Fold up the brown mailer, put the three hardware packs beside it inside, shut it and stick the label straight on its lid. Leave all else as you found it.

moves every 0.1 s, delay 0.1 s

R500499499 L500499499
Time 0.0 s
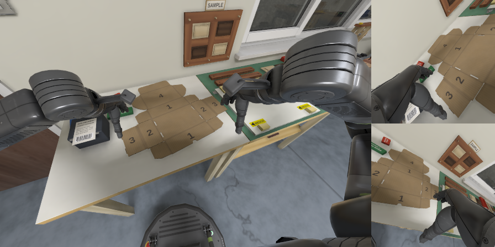C551 R538572316500600500484500599096t515488623i521606624m504606625r487607622l472604602e615555293 L447589321500600500516500401096t515512623i521394624m504394625r487393622l472396602e382563264

R500497499 L500497499
R500492498e498497500 L500492499e502500499
R500486498501500500500e498493498 L500485498501500500500e504497498
R500480498e498487496 L500480498e505491496
R500476498e497483496 L500476498e506487496
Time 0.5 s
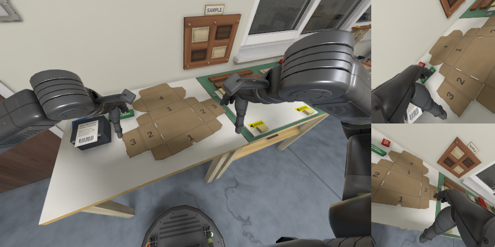C550 R538572317500600500484500599096t515488623i521606624m504606625r487607622l472604602e614557295 L447589322500600500516500401096t515512623i521394624m504394625r487393622l472396602e382566266

R500472498e497480496 L500471499e507484497
R500474499e497480496 L500474499e506483496
R500474499e498480495 L500475500e505481496
R500476500e499480495 L500477500e504481495
R500477499e499480495 L500478499e504482495
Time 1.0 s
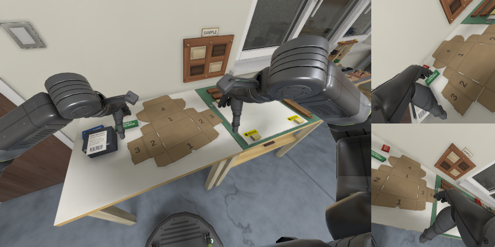C547 R537573324500600500484500599096t515488623i521606624m504606625r487607622l472604602e612560299 L446589329500600500516500401096t515512623i521394624m504394625r487393622l472396602e384570271

R500476499e499479495 L500476498e504481496
R500475499e499479496 L500475499e504480497
R500478499e499480496 L500477499e503481497
R499480499e499482496 L500480499e503483497
R499479499e499482497 L500479499e503483497
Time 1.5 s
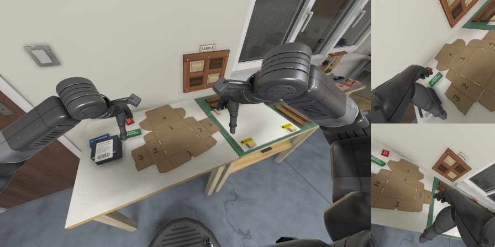C545 R536574330500600500484500599096t515488623i521606624m504606625r487607622l472604602e610563303 L445591335500600500517500401096t515512623i521394624m504394625r487393622l472396602e385574274

R500478499e499481497 L500478500e503482498
R500480500e499482497 L500480500e503483498
R500479500e499482498 L500479499e503484498
R500479499e498482498 L500479499e503484498
R500479499e499483498 L500479499e503484498
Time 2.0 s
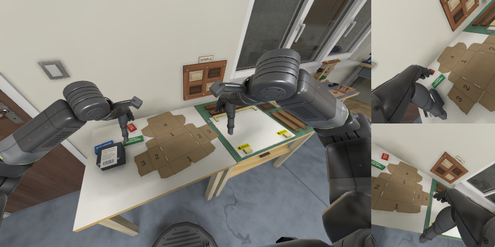C543 R535575333500600500484500599096t515488623i521606624m504606625r487607622l472604602e609565305 L444592338500600500517500401096t515512623i521394624m504394625r487393622l472396602e386577276

R500478499e498482499 L500479499e504484499
R500478499e497482500 L499478499e504485500
R500481499e497485500 L499481499e504488500
R500485499e498488499 L500485499e504490499
R499490499e499492499 L500490499e504495499
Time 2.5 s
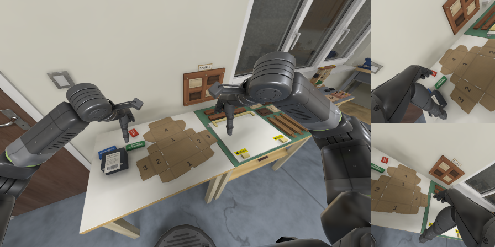C542 R535576335500600500484500599096t515488623i521606624m504606625r487607622l472604602e608568306 L444593340500600500517500401096t515512623i521394624m504394625r487393622l472396602e388581278

Re499498500 Le503500499
R500499498499500500500
L500498498500500500500
R500498499500500500500 L500498499
hold
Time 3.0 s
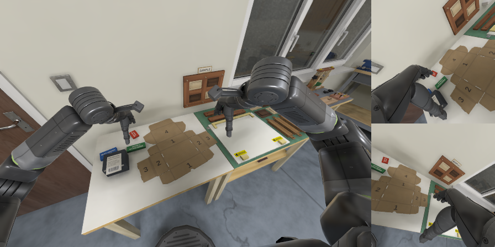C542 R535578335500600499484501599096t515488623i521606624m504606625r487607622l472604602e607569306 L444595340500600500516500401096t515512623i521394624m504394625r487393622l472396602e389583277

hold
B502495504
B508485513
B515473525
B521462534
B525453541
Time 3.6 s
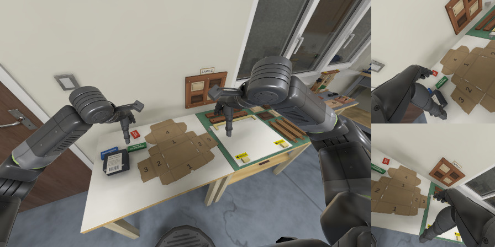C542 R536577336501600500484500599096t515488623i521606624m504606625r487607622l472604602e610569308 L444594341500600500517500401096t515512623i521394624m504394625r487393622l472396602e391583280

B529446547
B531444550
B530446549
B528450546
B525455541
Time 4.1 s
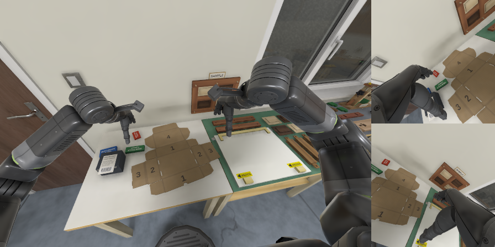C542 R535578335500600500484500599096t515488623i521606624m504606625r487607622l472604602e606569306 L443594340500600500517500401096t515512623i521394624m504394625r487393622l472396602e388583277

B520463533
B513475523
B507487512
hold
hold
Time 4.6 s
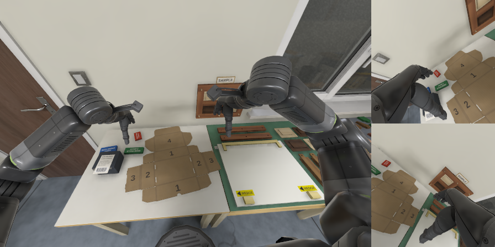C543 R534578335500600499484500599096t515488623i521606624m504606625r487607622l472604602e604569305 L442595339500600500517500401096t515512623i521394624m504394625r487393622l472396602e386583275

hold
hold
hold
hold
hold
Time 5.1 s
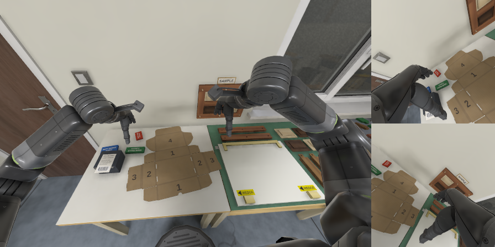C542 R535578336500600500484500599096t515488623i521606624m504606625r487607622l472604602e608569307 L444595340500600500516500401096t515512623i521394624m504394625r487393622l472396602e390583278

hold
hold
hold
hold
Li499500500m500508500r500502501
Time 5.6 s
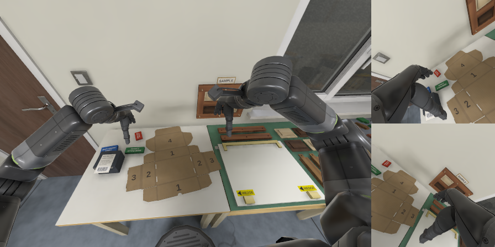C542 R535578335500600500484500599096t515488623i521606624m504606625r487607622l472604602e607569306 L444595340500600500516500401096t515512623i521394624m504394625r487393622l472396602e389583278

Li497500500m500530494r500525500l501510505
Li495500500m501553474r501555484l504540505
Li495500500m502552453r502560458l507562484
Lm502531457r502539446l506553457
Lm501510474l503526456
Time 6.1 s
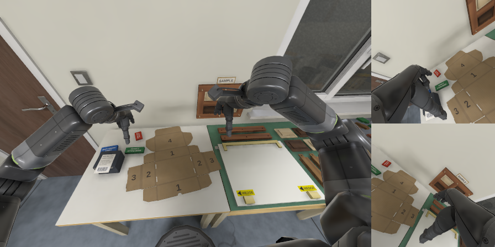C542 R535578335500600500484500599096t515488623i521606624m504606625r487607622l472604602e607569306 L444595340500600500517500401073t515512623i516395624m505452590r489455594l477449599e389583277

Ll500503472
Lr500500495l500499492
Ll501500498
Ll501500498
hold
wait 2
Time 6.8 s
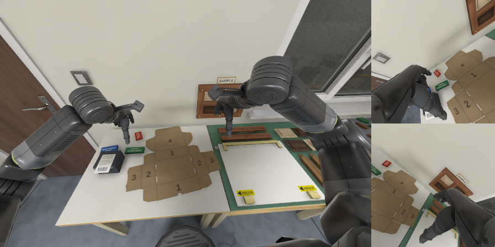C542 R535578335500600500484500599096t515488623i521606624m504606625r487607622l472604602e607569306 L444595340500600500517500401072t515512623i515395624m506456575r490460566l479461560e389583277

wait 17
Ri499500500m500495500r500499500
Ri497500500m500471496r500482501l500495503
Ri495500500m501446477r501452490l503467506
Ri495500500m502447460r502437461l507440489
Rm502468455r502455449l507442460
Rr501481461l502469454
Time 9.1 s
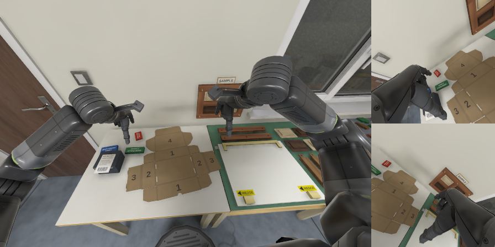C542 R535578335500600500484500599074t515488623i516605624m505549595r489547599l477556602e607569306 L444595340500600500517500401072t515512623i515395624m506456575r490460566l479461560e389583277

Rr501498480l501494469
Rm500499496l501501491
Rr500500495l501500496
Rr500500498
Rr500500498
hold
